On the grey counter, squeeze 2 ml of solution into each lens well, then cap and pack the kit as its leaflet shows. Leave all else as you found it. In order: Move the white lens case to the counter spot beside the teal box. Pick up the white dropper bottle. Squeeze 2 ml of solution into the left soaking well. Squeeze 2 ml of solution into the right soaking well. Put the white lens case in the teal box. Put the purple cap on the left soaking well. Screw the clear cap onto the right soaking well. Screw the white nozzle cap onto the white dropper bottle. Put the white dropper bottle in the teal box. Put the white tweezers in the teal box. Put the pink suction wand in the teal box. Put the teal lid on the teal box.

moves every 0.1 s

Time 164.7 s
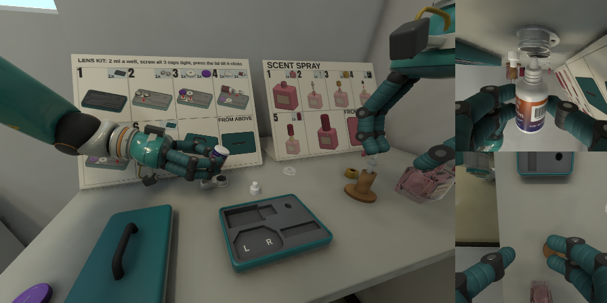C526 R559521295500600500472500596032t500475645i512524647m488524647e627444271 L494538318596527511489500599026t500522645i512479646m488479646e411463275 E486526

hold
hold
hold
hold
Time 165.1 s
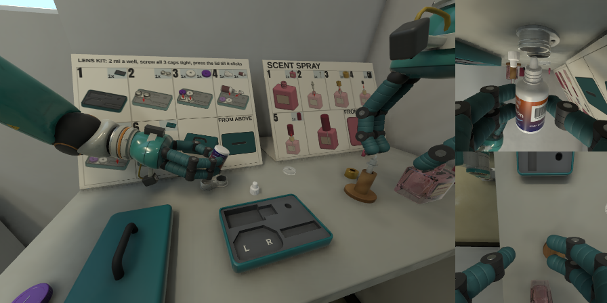C526 R559521295500600500472500596032t500475645i512524647m488524647e627444271 L494538318596527511489500599026t500522645i512479646m488479646e411463275 E486526

hold
hold
hold
hold
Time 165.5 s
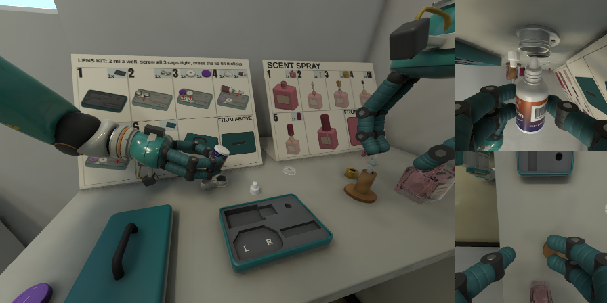C526 R559521295500600500472500596032t500475645i512524647m488524647e627444271 L494538318596527511489500599026t500522645i512479646m488479646e411463275 E486526

hold
hold
hold
hold
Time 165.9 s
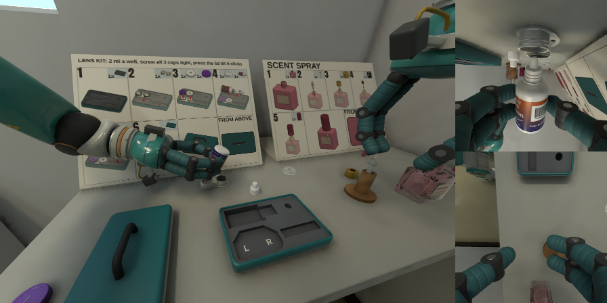C526 R559521295500600500472500596032t500475645i512524647m488524647e627444271 L494538318596527511489500599026t500522645i512479646m488479646e411463275 E486526

hold
hold
hold
hold
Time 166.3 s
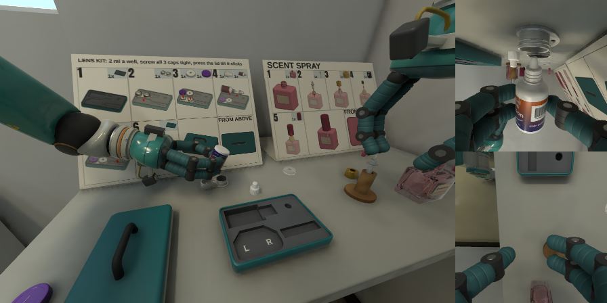C526 R559521295500600500472500596032t500475645i512524647m488524647e627444271 L494538318596527511489500599026t500522645i512479646m488479646e411463275 E486526

hold
hold
hold
hold
